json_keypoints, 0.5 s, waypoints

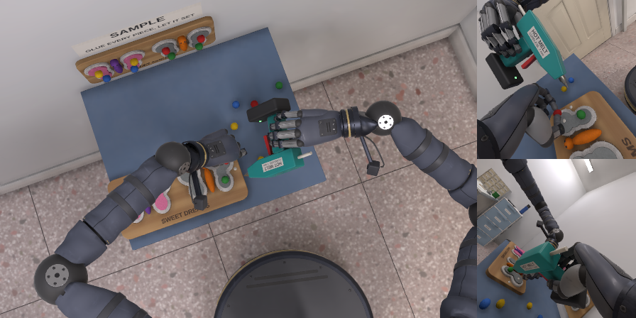R 525 22 944, 13 71 -69, -16 71 69, 22, tips 15 27 125, 21 64 125, 4 63 125, -13 61 122, -29 60 109. L 512 145 828, 1 0 -100, -26 97 -1, 2, tips 18 -34 106, 19 -58 108, 7 -43 65, -10 -41 57, -21 -40 52. Base. Camera 318 136 2164, 14 -2 -99, -13 -99 0
{"right": {"points": [508.7, -62.6, 1027.3, 528.2, 7.4, 929.4, 521.5, 37.1, 958.4], "thumb": [15.3, 26.7, 124.5], "index": [20.9, 64.2, 125.4], "middle": [4.4, 63.3, 125.0], "ring": [-12.6, 61.5, 121.6], "little": [-29.4, 59.7, 109.1]}, "left": {"points": [510.9, 145.4, 947.7, 508.9, 155.5, 827.6, 514.6, 134.5, 827.7], "thumb": [18.0, -33.8, 105.9], "index": [18.8, -57.9, 108.0], "middle": [6.5, -43.4, 64.5], "ring": [-9.7, -40.9, 57.5], "little": [-21.4, -40.3, 52.3]}, "base": [0.0, 0.0, 0.000]}

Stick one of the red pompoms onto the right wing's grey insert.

{"right": {"points": [511.5, -46.0, 1027.7, 530.4, 29.7, 935.5, 526.1, 48.6, 954.1], "thumb": [12.9, 59.7, 111.6], "index": [20.2, 48.4, 119.5], "middle": [4.4, 55.0, 121.4], "ring": [-12.3, 57.3, 120.3], "little": [-28.1, 58.4, 108.5]}, "left": {"points": [511.7, 157.1, 933.5, 510.3, 167.0, 813.5, 514.6, 147.4, 813.5], "thumb": [18.0, -37.7, 104.8], "index": [19.8, -52.1, 105.8], "middle": [6.5, -44.9, 62.2], "ring": [-10.6, -42.0, 56.0], "little": [-21.5, -41.5, 50.7]}}
